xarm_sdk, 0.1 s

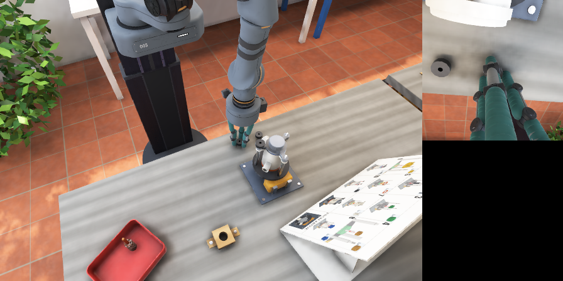R 449 178 856, 0 0 -100, 79 -61 0, 24. Base. Camera 894 -88 1581, -55 20 -81, 39 92 -4
arm.set_servo_cartesian([449.2, 178.3, 856.0, -180.0, 0.2, 52.1])
arm.set_gripper_position(158)
base.move(0.0, 0.0, 0.0)

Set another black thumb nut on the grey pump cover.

arm.set_servo_cartesian([449.2, 178.3, 859.0, -180.0, 0.2, 52.1])
arm.set_gripper_position(98)
base.move(0.0, -0.1, 0.0)
